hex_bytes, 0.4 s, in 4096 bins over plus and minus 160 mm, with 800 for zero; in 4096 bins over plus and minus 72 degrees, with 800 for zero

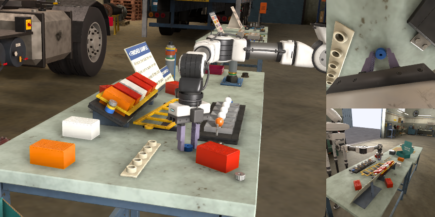R 86 412 1183, 0 100 -1, 85 1 53, 34. Base. Camera 427, 1 25 97, 100 -4 0

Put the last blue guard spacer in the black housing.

80380F783800800800C5F800800800
